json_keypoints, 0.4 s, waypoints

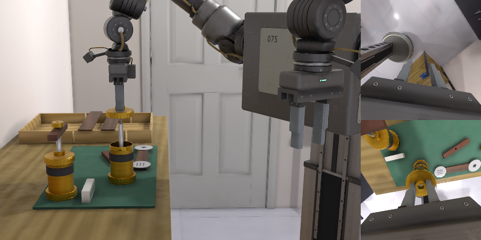R 421 -351 226, 0 0 -100, -51 -86 0, 27. L 371 270 265, 0 0 -100, 100 -3 0, 43. Base. Camera 1001 803 483, -55 -81 -23, -83 56 0
{"right": {"points": [420.6, -350.3, 346.2, 432.6, -330.6, 226.2, 408.8, -370.5, 226.2]}, "left": {"points": [370.4, 269.7, 384.9, 402.3, 269.1, 265.0, 338.9, 271.1, 264.9]}, "base": [0.0, 0.0, 0.000]}

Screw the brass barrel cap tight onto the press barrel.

{"right": {"points": [420.4, -349.4, 311.3, 429.3, -334.9, 191.3, 411.8, -364.3, 191.3]}, "left": {"points": [370.7, 269.9, 384.8, 402.5, 269.3, 264.9, 339.1, 271.3, 264.8]}}
